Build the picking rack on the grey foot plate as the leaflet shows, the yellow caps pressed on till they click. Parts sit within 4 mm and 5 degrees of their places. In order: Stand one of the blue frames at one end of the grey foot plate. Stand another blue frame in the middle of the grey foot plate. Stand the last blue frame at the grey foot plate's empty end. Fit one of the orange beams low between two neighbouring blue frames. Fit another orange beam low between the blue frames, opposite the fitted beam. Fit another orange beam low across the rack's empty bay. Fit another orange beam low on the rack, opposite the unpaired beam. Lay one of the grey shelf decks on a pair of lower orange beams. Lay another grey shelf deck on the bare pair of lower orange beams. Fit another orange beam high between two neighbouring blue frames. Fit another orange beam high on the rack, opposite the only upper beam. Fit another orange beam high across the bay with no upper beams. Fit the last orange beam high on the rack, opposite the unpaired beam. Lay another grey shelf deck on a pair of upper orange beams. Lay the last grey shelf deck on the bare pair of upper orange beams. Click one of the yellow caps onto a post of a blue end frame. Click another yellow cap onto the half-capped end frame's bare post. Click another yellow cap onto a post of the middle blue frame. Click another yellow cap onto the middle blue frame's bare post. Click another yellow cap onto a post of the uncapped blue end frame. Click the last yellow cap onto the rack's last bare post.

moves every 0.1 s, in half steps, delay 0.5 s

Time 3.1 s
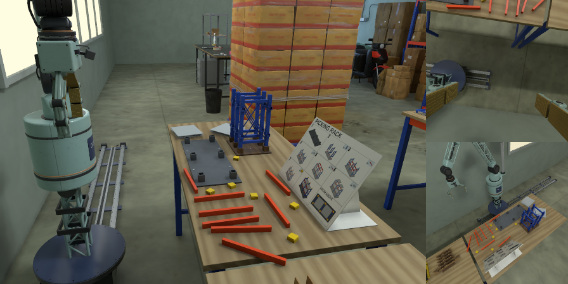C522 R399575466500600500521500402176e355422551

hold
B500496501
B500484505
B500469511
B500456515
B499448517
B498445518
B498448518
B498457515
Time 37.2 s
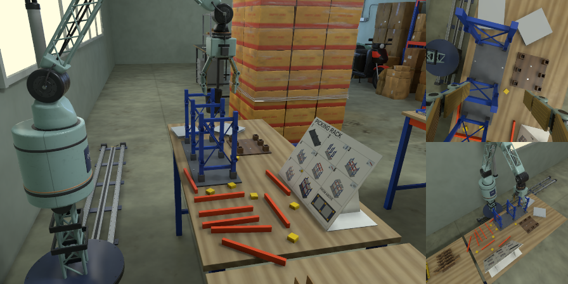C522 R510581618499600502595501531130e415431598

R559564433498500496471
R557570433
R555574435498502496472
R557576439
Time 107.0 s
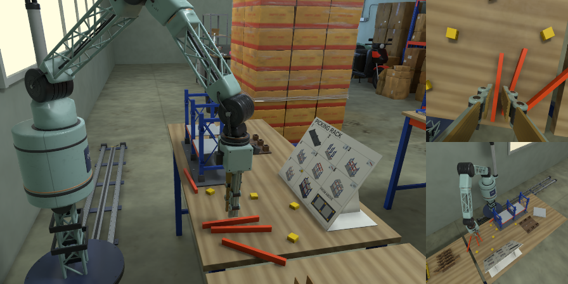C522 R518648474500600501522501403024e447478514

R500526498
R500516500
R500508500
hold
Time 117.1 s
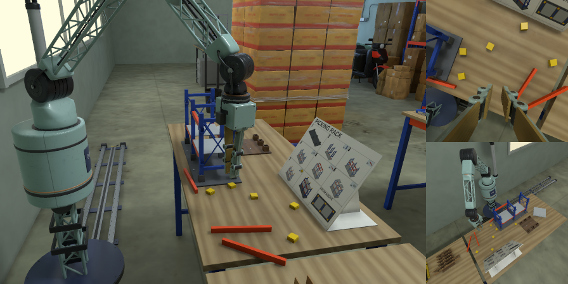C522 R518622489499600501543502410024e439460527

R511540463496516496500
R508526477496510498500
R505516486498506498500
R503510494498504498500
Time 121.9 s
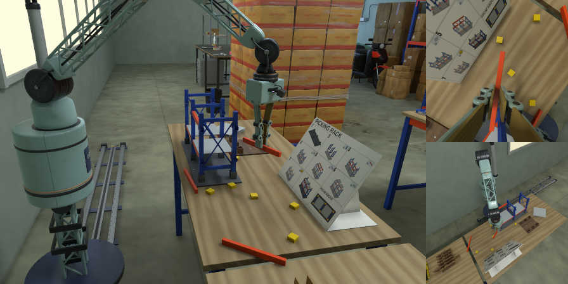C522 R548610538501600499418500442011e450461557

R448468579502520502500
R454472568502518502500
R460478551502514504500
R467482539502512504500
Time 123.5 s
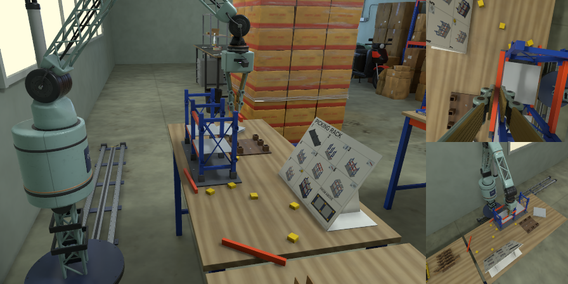C522 R525592583500600500402500479011e429439582

R488510497
R494518499
R498520500
R500516500
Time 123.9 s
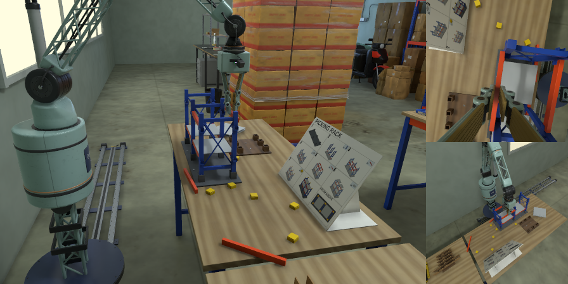C522 R521593582500600500402500480011e426437581

R500508500
hold
hold
hold
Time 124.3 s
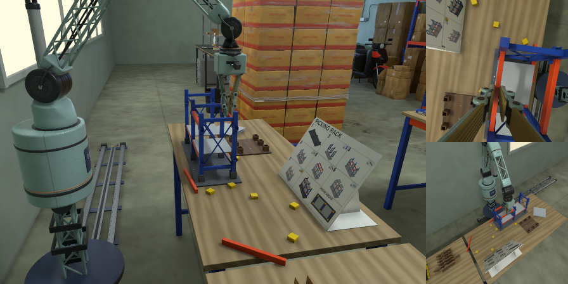C522 R518595581500600500402500479011e426437581

R500502500500500500513
hold
hold
hold
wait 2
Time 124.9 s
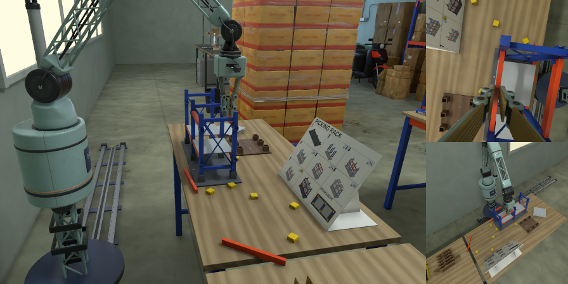C522 R518597581500600500402500479011e427437581

R500486500
R500468498
R501446484500498500500
R503434468500494500500
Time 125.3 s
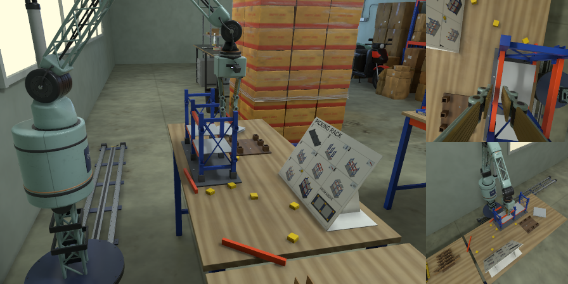C522 R518597581500600500402500479024e427438581

R505432441500490500500
R507438421500488500500
R510450407500484502500
R512464399500482502500
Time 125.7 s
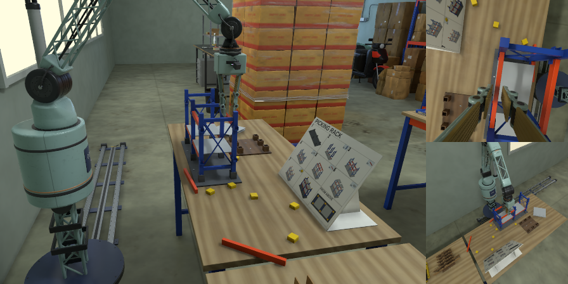C522 R518593581500600500402500479024e425436581

R513484393498482502500
R511502391498484500500
R511520393498484500500
R509532395496482500500
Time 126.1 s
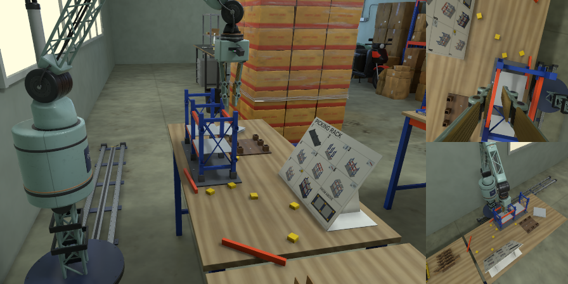C522 R519579568501600500404501472024e419432575

R509544397496482500500
R510550403496484498500
R510556405496484498500
R510560407496484498500
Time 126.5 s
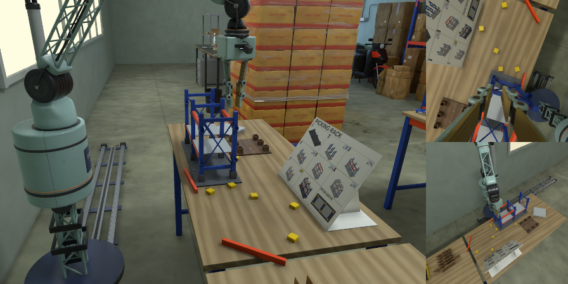C522 R522576545500600502409501459024e420433565

R508562409498484498500
R506564409498484498500
R508564409496484498500
R511566411496484498500
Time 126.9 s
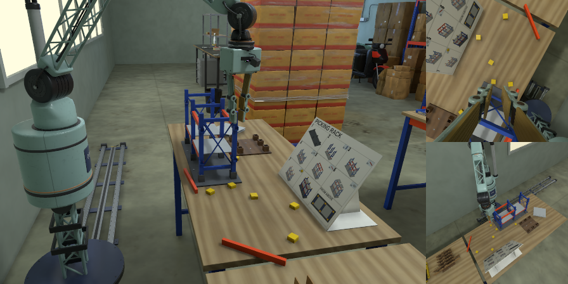C522 R524585524499600501415500448024e426440553

R509566411496484496500
R509568411498484496500
R509568413498484498500
R509568413496484498500
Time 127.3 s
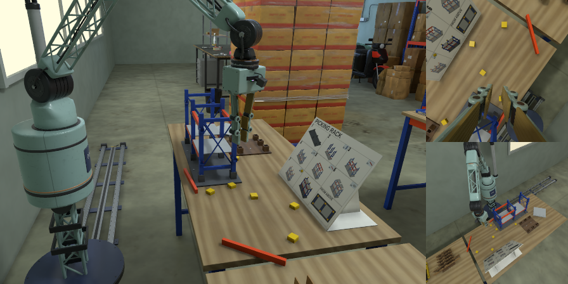C522 R525598505499600502421500438024e433448541

R509568413496484496500
R509566413496484496500
R509568411496484496500
R509568413496484498500
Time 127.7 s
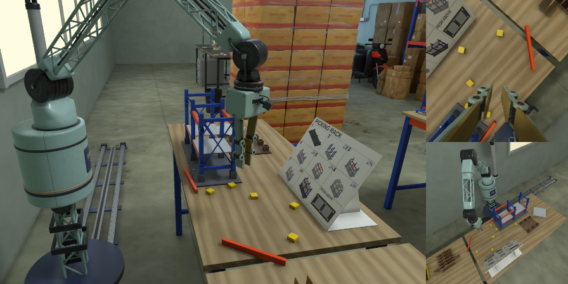C522 R527612486499600502430501429024e439459529

R509566413498484498500
R509566417498486496500
R506560425496488496500
R507548435496488496500
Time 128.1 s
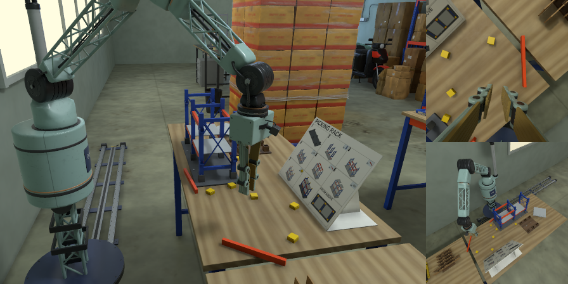C522 R529626468499600501439500421024e444473516

R508540449496490496500
R505532459496492498500
R502520474
R503514484498498498500
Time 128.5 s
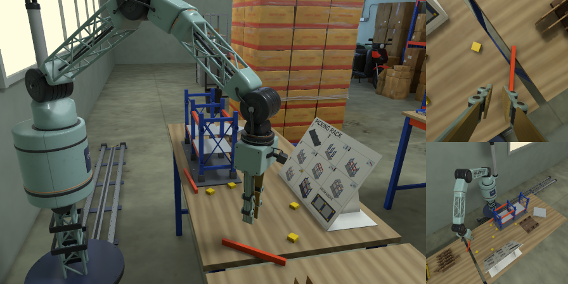C522 R531639450499600502448501415024e449488504

R501506494
hold
hold
hold
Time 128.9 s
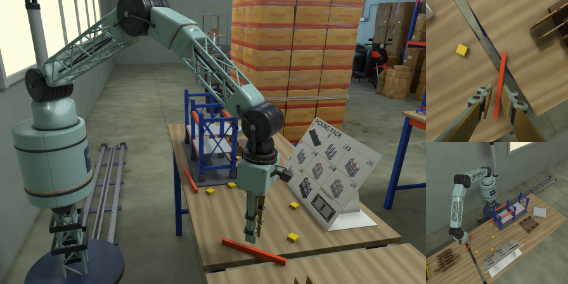C522 R532647439499600501454500411024e450499496

R500512500
R500526500
R500534500
R500534500
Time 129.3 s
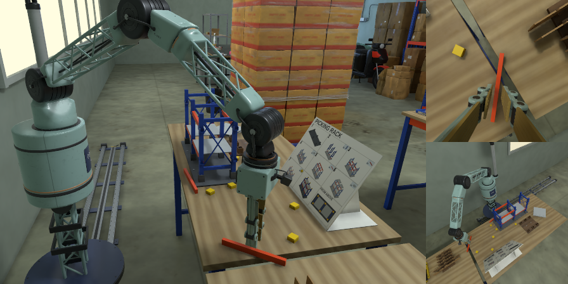C522 R532648438500600501454500411024e450501495

R500524500
R500516500
R500508500
hold
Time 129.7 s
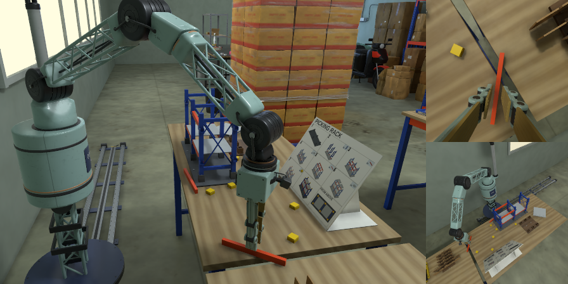C522 R532652438500600500454500411024e451502495

hold
R500498500500498500476
hold
hold
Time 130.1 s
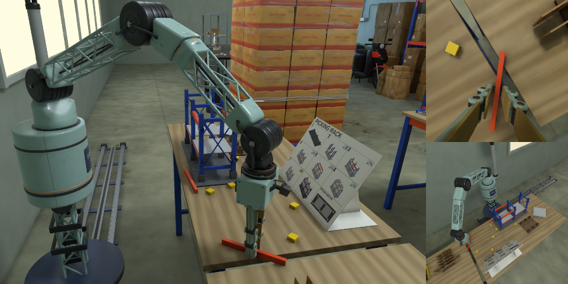C522 R532656438500600500454500411024e452505494

hold
hold
hold
hold
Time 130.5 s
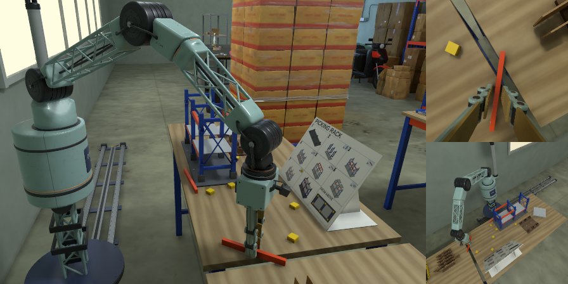C522 R532656438500600500455500411022e452506494

hold
R500486500
R500470502
R499446512500502500500
R498432526500504500500
R494422551500506500500
R492422567500506502500
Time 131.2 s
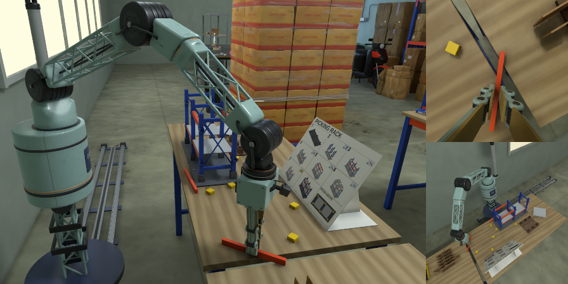C522 R532656438500600500455500411011e452506494

R491422579500508504500
R491424583502508504500
R491426583504508504500
R491428583504510504500
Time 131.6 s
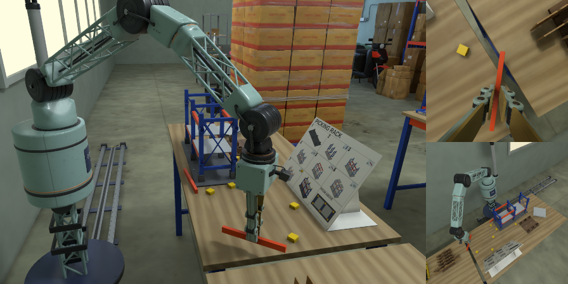C522 R532645442501600500453500412011e450497497

R491430585504510504500
R491430587502508504500
R491432585502508504500
R491432587504510502500
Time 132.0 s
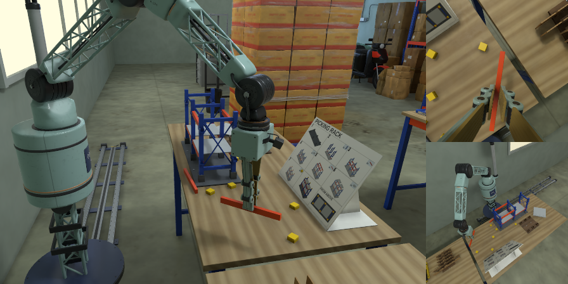C522 R530628459502600498448499414011e445479509

R491434587504510502500
R491432589504510504500
R491436589502510504500
R492438591502508504500
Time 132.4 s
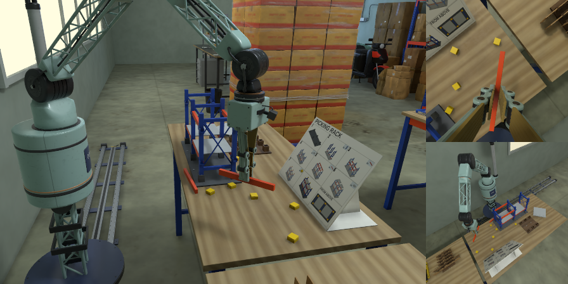C522 R528614477501600498443499418011e440465521

R492440593502508502500
R492442593504510502500
R492444595504512504500
R492448597504512504500
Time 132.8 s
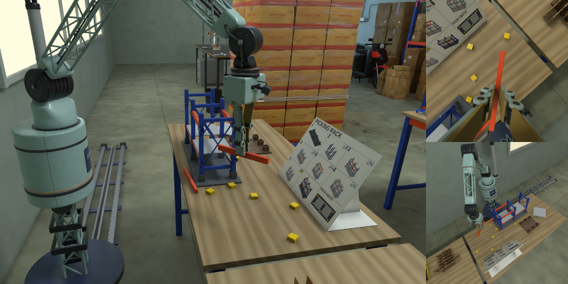C522 R526599495501600499437500423011e434452534

R494454601502510502500
R493458603502510502500
R493464605502512502500
R495470607504512502500
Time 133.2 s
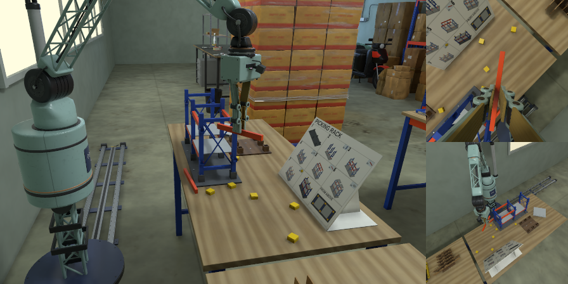C522 R524587515501600499431500427011e427442547

R495476609504512502500
R497480609504512502500
R497486609502514502500
R499490610502514502500
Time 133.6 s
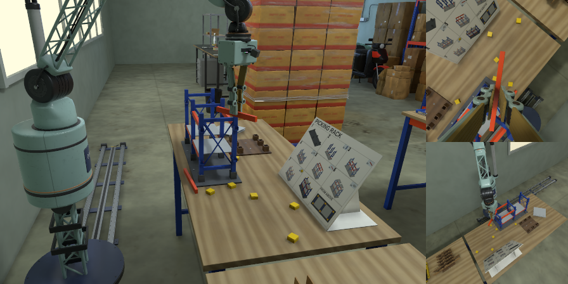C522 R522577536501600498425500433011e422435559

R499494610504514502500
R499496610504514500500
R499500608504514500500
R497504611502514500500
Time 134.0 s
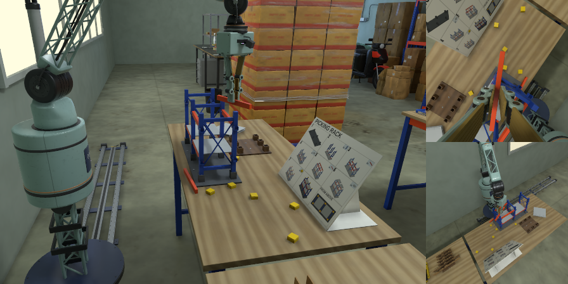C522 R521572559501600499419500441011e418431570

R497510611502514500500
R497516609504514500500
R495522607504516500500
R491530603504516500500
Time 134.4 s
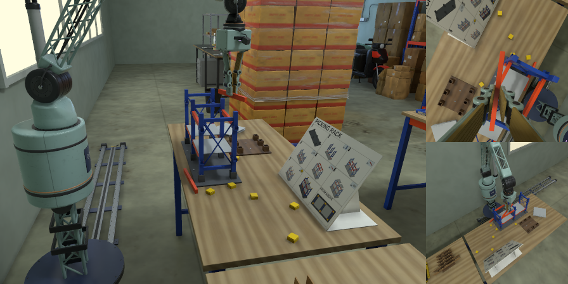C522 R521571583500600499413500450011e417430581

R486542599504516500500
R485548590504516500500
R484552576504514500500
R485550561504512500500
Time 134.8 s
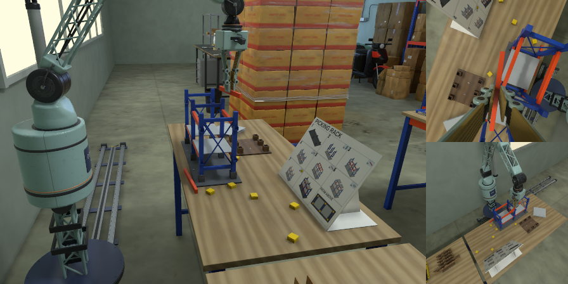C522 R520574606500600498409500460011e417431592

R486542545504510500500
R489534535502508500500
R492522521502506500500
R495514512
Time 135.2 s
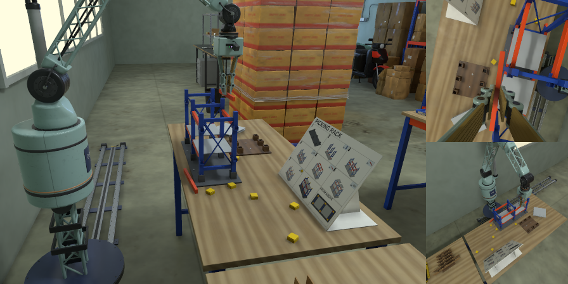C522 R517582626500600499404500471011e420434602

R496506504
hold
hold
R500500500
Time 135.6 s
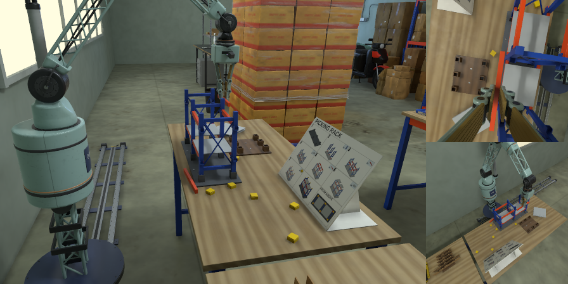C522 R514591636500600499402500478011e423437608

hold
hold
R490500499
R482500496
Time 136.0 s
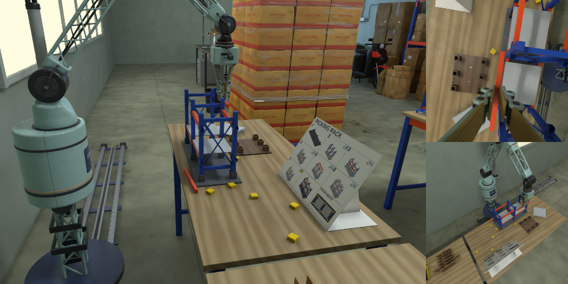C522 R514592637500600500402500479011e423438609

R475500494
R475500494
R475500494
R478504496
R488512497
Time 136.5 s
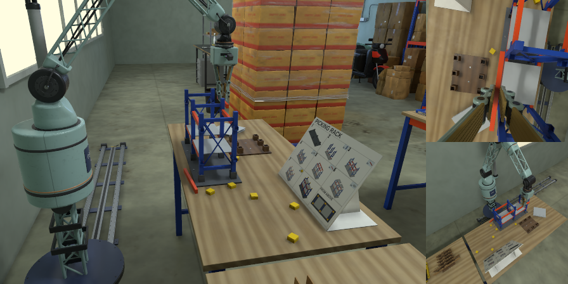C522 R513593637500600500402500479011e423437609

R496520500
R500520500
R500516500
hold
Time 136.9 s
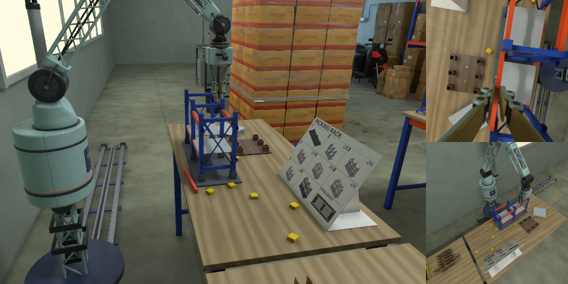C522 R507593635501600500402501479011e419435608

hold
hold
R500502500500500500513
hold
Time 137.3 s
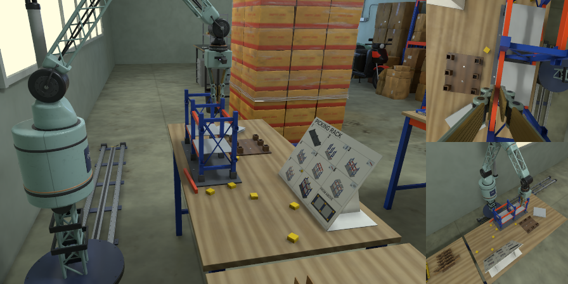C522 R506597635500600500402500479011e420436609

hold
hold
hold
hold
R500484500
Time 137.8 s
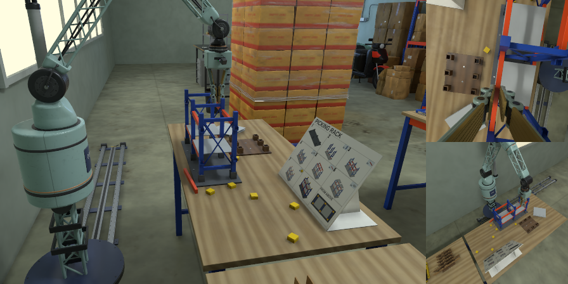C522 R506597635500600500402500479011e420436609

R498468498
R489452485500502500500
R477446468500504500500
R461446441500506500500
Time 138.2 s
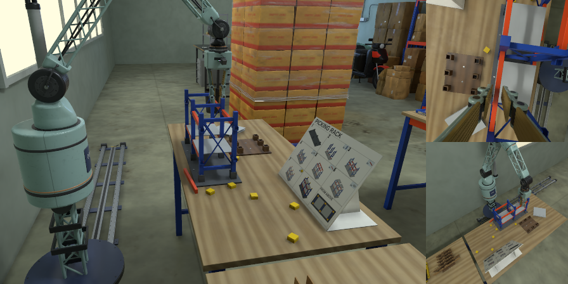C522 R506597635500600500402500479024e421436609

R451452420500506502500
R460466403500506502500
R471476394500506500500
R483486389498506498500
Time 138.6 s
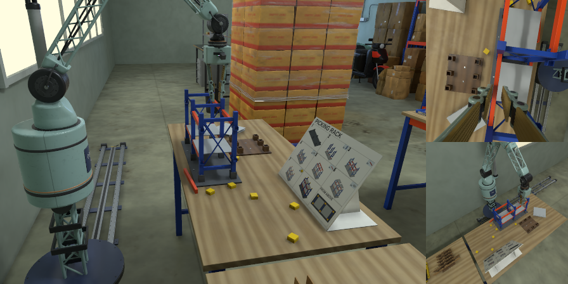C522 R505590633500600500402500480024e417433607

R489492387498504498500
R487500387498502498500
R477506388498500496500
R459508395498498496500
